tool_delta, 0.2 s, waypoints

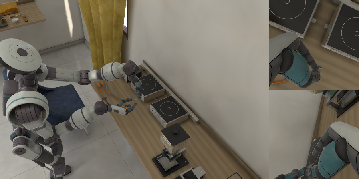R -11 1360 1250, 74 -1 67, 65 21 -73, 16, tips 22 32 153, 23 83 155, 9 54 93. L 44 1371 1329, 13 62 -78, -27 -73 -63, 0, tips 22 -43 153, 24 -73 155, 9 -56 78. Base. Camera 1561, 0 70 72, 100 0 0

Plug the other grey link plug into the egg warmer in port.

R494490513496503512499t500499500i500500499m500500499 L507514495490512493499t504489496i502510496m500500500 B500500500
